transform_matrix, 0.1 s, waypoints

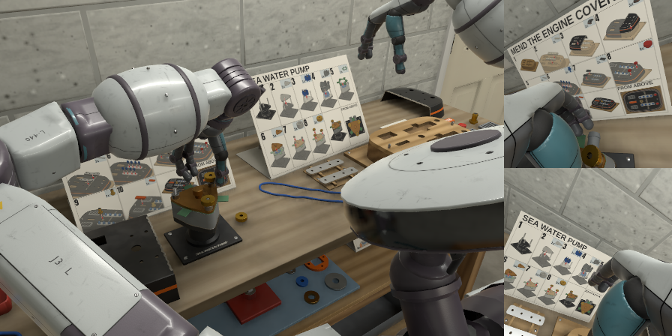R 752 -382 343, 0 0 -100, 100 0 0, 119, tips 21 -12 152, 30 128 154, 6 128 154. L 716 108 147, -6 -4 -100, -79 -61 7, 60, tips 21 -18 153, 34 -98 155, 9 -99 155. Camera -56 305 632, 80 -32 -51, -39 -92 -2
right matrix: -0.003 1.000 0.002 0.752 1.000 0.003 0.001 -0.382 0.001 0.002 -1.000 0.343; gripper: 0.119; thumb: 0.021 -0.012 0.152; index: 0.030 0.128 0.154; middle: 0.006 0.128 0.154
left matrix: 0.606 -0.793 -0.064 0.716 -0.795 -0.605 -0.038 0.108 -0.009 0.074 -0.997 0.147; gripper: 0.060; thumb: 0.021 -0.018 0.153; index: 0.034 -0.098 0.155; middle: 0.009 -0.099 0.155

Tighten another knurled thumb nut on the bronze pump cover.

right matrix: -0.006 1.000 0.004 0.752 1.000 0.006 -0.005 -0.379 -0.005 0.004 -1.000 0.345; thumb: 0.022 -0.012 0.152; index: 0.030 0.128 0.155
left matrix: 0.586 -0.808 -0.059 0.732 -0.810 -0.586 -0.029 0.138 -0.011 0.065 -0.998 0.147; gripper: 0.061; middle: 0.009 -0.099 0.154
